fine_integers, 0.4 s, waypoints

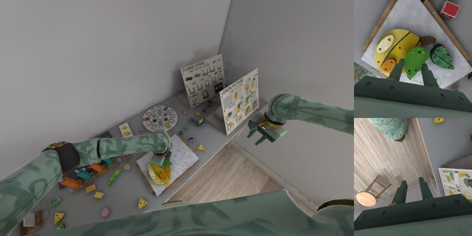R 334 -399 192, 0 -1 -100, 93 36 -1, 32. L 346 27 50, 0 0 -100, 88 -48 0, 45. Base. Head -8 50. Camera 113 -11 668, 64 -9 -77, -14 -99 0
33364,-39868,19227,17758,25887,-136,3170,34557,2715,5037,26982,16073,-79,4504,0,0,0,-1407,8738

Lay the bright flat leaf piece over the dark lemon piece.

33346,-39844,19244,17758,25886,-135,3170,34424,2514,4386,26974,16069,-72,3213,13,-20,-4,-1409,8739
